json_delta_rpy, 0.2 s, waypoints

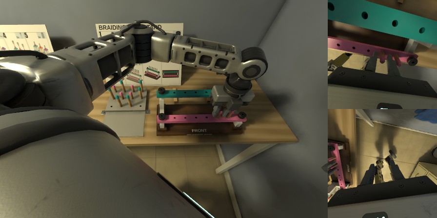R 326 -203 232, 0 0 -100, -47 -88 0, 42. L 443 39 106, 0 0 -100, 61 -79 0, 27. Base. Head 37 53. Camera 100 45 488, 49 37 -79, 60 -80 0

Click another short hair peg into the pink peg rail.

{"right": {"position": {"x": 0.0, "y": 0.0, "z": -0.2}}, "left": {"position": {"x": -0.6, "y": 0.8, "z": 21.5}, "rotation": {"roll": -0.1, "pitch": 0.0, "yaw": 0.0}}, "base": {"forward": 0.0, "left": 0.1, "turn_left": 0.0}}
